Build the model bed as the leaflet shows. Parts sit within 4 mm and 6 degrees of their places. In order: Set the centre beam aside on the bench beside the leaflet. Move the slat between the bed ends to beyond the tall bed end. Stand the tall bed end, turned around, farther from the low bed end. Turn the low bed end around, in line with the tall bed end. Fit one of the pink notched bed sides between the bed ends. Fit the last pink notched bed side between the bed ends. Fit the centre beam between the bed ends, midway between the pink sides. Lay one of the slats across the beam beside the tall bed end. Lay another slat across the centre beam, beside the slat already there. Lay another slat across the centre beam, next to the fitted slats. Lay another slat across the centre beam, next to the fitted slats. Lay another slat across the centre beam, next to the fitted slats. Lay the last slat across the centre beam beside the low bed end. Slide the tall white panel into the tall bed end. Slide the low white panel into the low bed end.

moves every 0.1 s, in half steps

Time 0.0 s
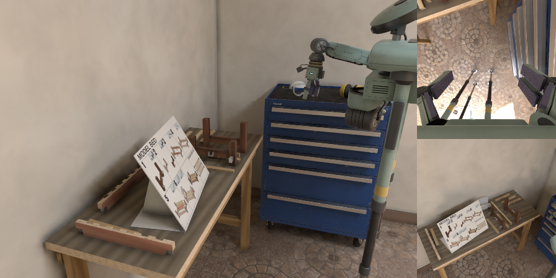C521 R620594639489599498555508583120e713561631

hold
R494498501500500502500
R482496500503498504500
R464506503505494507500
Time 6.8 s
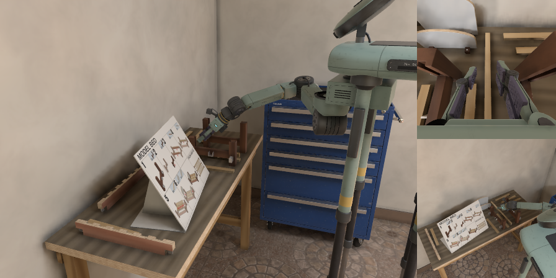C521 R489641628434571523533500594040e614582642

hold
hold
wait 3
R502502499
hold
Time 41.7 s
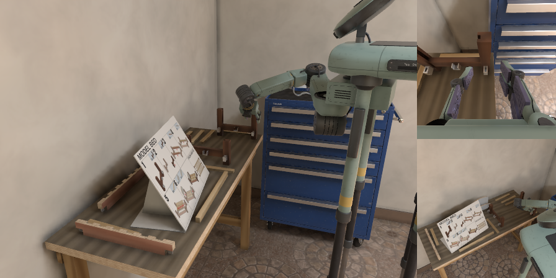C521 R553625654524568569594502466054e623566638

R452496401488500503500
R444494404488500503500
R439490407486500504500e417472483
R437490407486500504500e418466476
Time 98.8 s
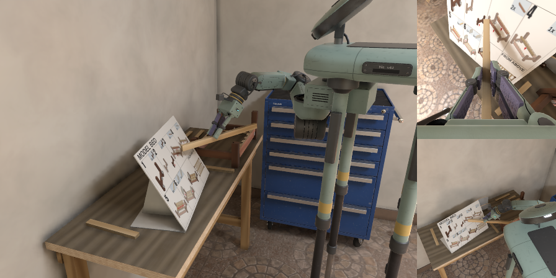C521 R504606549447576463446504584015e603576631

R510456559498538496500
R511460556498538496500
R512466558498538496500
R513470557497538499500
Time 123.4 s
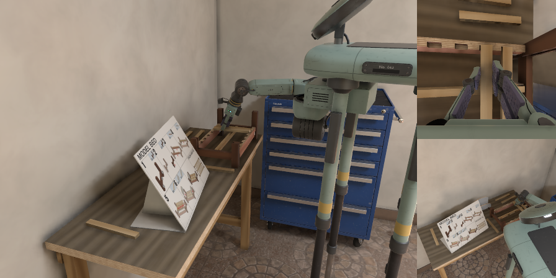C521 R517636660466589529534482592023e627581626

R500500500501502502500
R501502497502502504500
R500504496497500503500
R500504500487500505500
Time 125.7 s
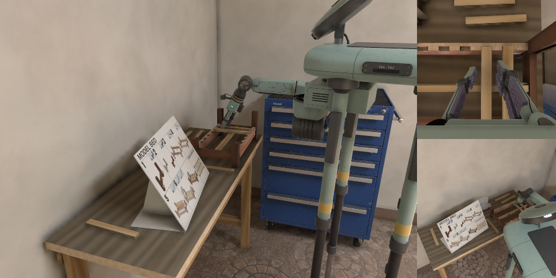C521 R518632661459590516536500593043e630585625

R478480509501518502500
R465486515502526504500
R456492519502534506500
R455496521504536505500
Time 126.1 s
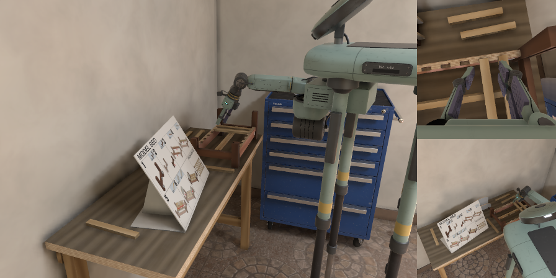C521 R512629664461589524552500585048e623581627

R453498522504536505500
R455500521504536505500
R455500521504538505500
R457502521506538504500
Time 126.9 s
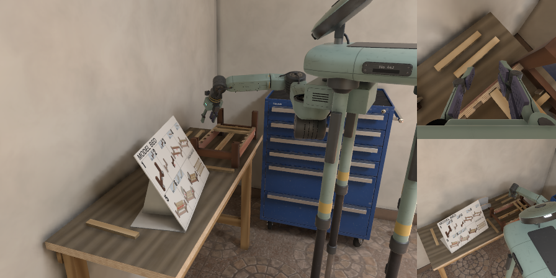C521 R494630673476585547589500546048e598575631

R467518520503538501500
R469522520501538502500
R470528517498538501500
R473530518497538499500
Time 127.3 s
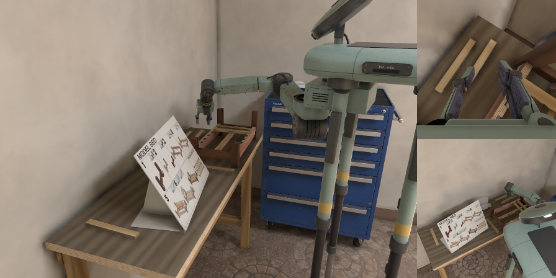C521 R488635677489585551598500521048e584577631

R474528515495536498500
R475524513494536501500
R477520512494538501500
R479514511494536501500
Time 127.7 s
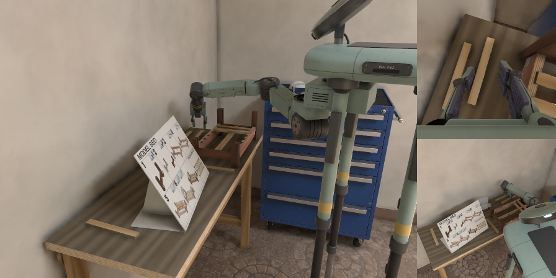C521 R482640680503587549600500494048e568581629

R482512508494534501500
R486514508494530501500
R490518507496522502500
R494520507496514502500
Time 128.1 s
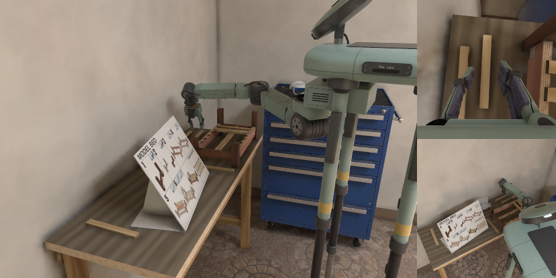C521 R479643682512590543596500473048e557585625

R499514503
R501506502500502500500
hold
hold
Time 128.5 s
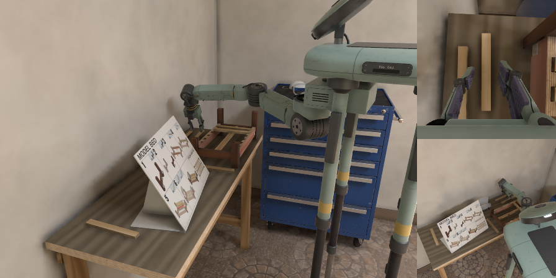C521 R479645682514590542595500470048e555586624

R499520503
R500540504
R501550506
R501542508501500502500
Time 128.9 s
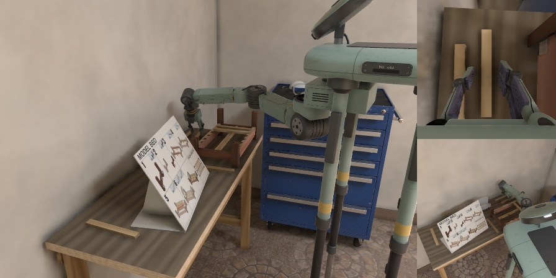C521 R479651683514590542595500470048e555590624

R502524506
R501510502
hold
R500500500500500500460
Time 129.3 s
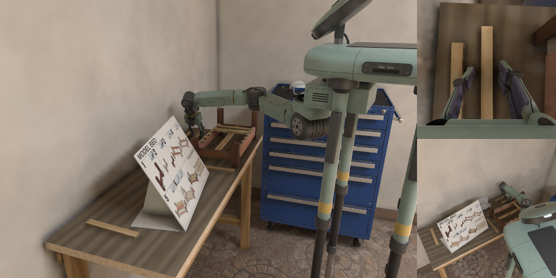C521 R479655684513590542595500470048e555591625

R500500500500500500460
R500500500500500500460
R500500500500500500460
R500500500500500500465
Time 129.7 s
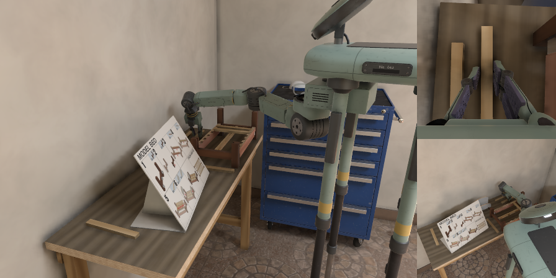C521 R479655684513590542595500470024e555591625

hold
hold
hold
hold
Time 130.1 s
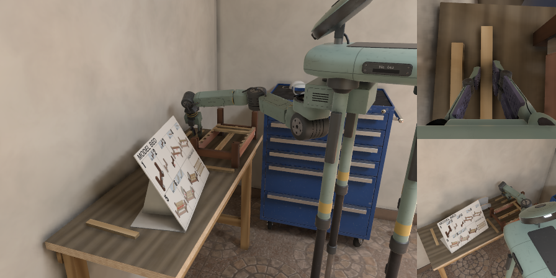C521 R479655684513590542595500470023e555591625

hold
hold
hold
R500482500500498500500
R497464499500496500500
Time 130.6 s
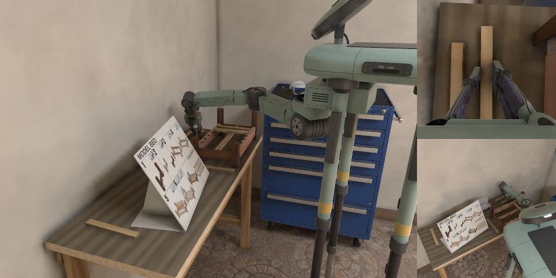C521 R479654684513590542595500470023e555591625

R495456498499488498500
R491460495499478498500
R491462493498468496500
R492462491498464496500
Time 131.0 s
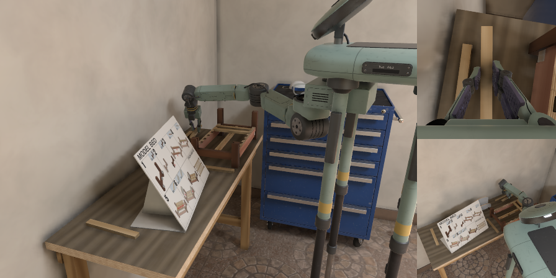C521 R478645683508590543599499484023e558586625

R499458487498462496500
R508456483498462496500
R520454481499462494500
R528454475499462494500
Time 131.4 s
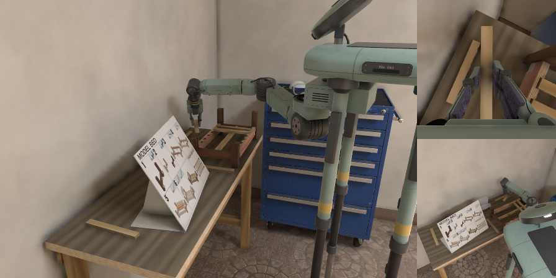C521 R479636680499590544599495512023e567580628

R539456468499462494500
R546462465501464493500
R550474459501464493500
R553486456501464493500
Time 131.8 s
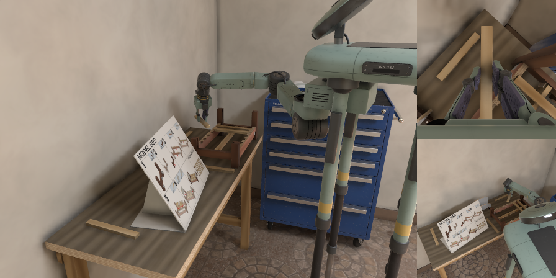C521 R488628672491589544592491538023e583573630

R556492452501462493500
R558498452501462493500
R558502452502462495500
R557504454501462497500
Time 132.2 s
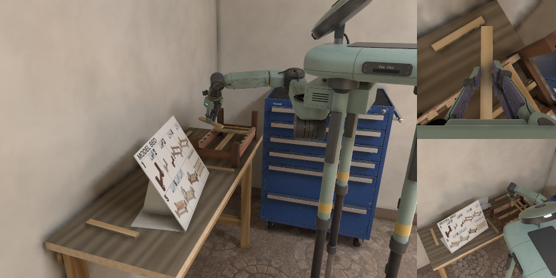C521 R500627662483589543578486561023e601571629

R556504457501462497500
R556504457501462497500
R556504457501462497500
R555506459501462497500
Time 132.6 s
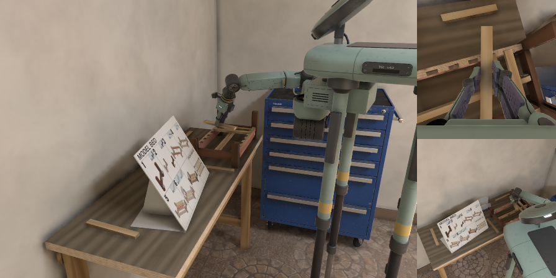C521 R512628653473588538558483580023e619572626

R552508465501464497500
R547512467499466498500
R537518475499474498500
R523520484499484498500
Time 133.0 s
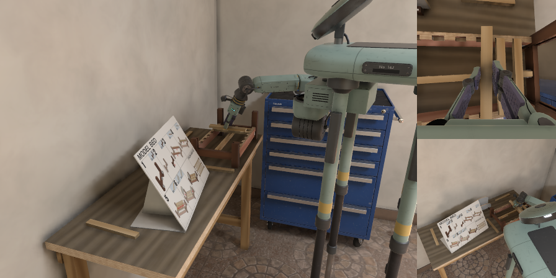C521 R521630647466589532539482591023e633576622

R510514493
R504506498500498500500
hold
hold
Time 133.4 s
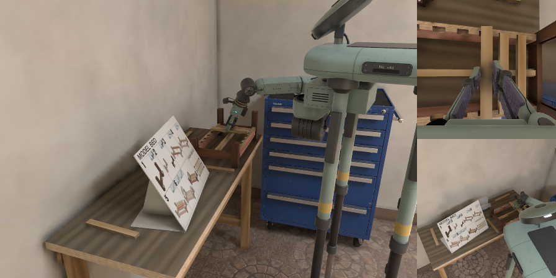C521 R523632645465589530534482592023e634577621

R497510499
R497520499
R497520499
R500512500499500498500
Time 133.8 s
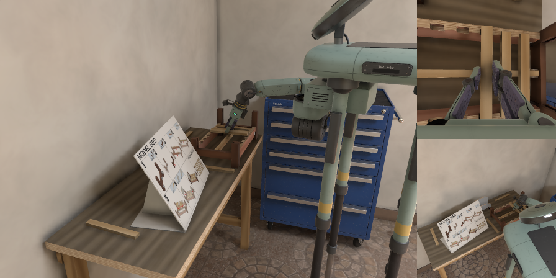C521 R522635645465589530534482592023e634578622

R498506501
R496502502500500500500
R498502501501500502500
R500502500502500504500
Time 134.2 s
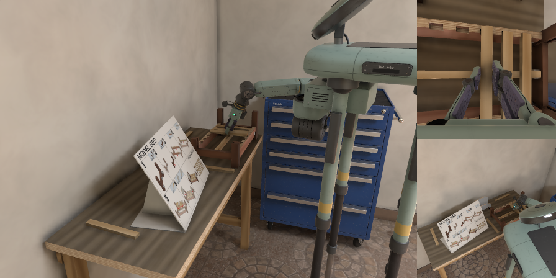C521 R522636645465589530534482592023e633579622

R501504497500500504500
R501504497497500503500
R500504500487500505500
R500504504480500509500
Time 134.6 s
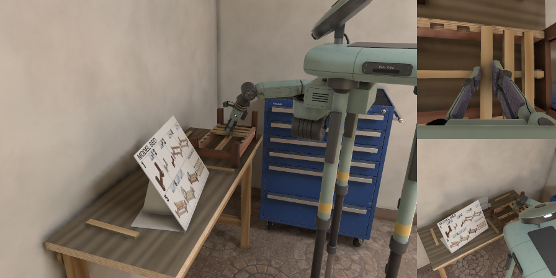C521 R522637645463589527534486593023e635581622

R501506506478500509500
R502506504482500508500
R501504502
R501502502496500502500
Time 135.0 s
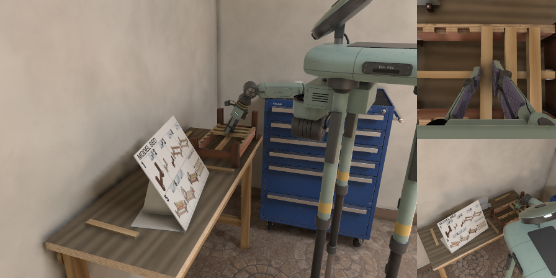C521 R522638646458589516535500594023e637586622

hold
hold
R500502500502500499515
hold
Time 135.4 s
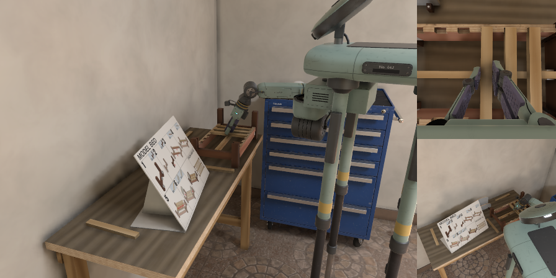C521 R522638646458589515535500594023e637586622

hold
hold
hold
hold
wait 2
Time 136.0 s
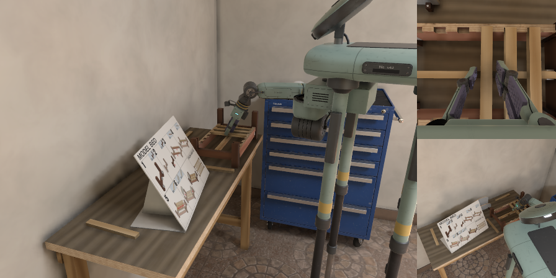C521 R522638646458589516535499594038e637586622

R504482498
R506462498500500500510
R501456502500504500500
R490464507500510500500
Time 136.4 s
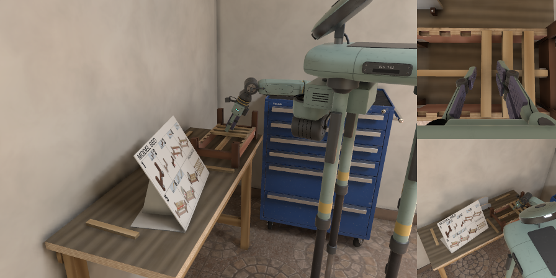C521 R523632646458589517536499593043e637583621

R472472516501520502500
R457476527502528504500
R446480532502534506500
R443482535502536506500
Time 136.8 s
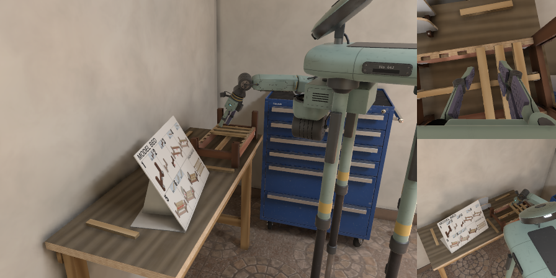C521 R515627651460588525552500585048e629578624

R441486534504538505500
R442488533504538505500
R441492536504538505500
R443494535506536504500e426490514
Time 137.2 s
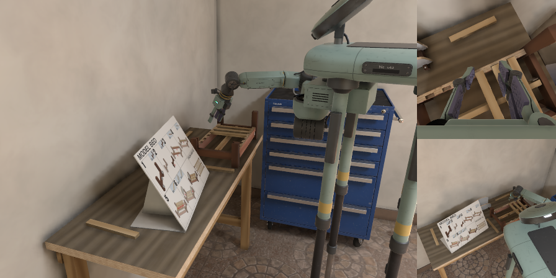C521 R503624658466587536573500568048e614572628

R444498532506536504500
R443502531506538504500
R447510529503538503500
R444516528503538501500
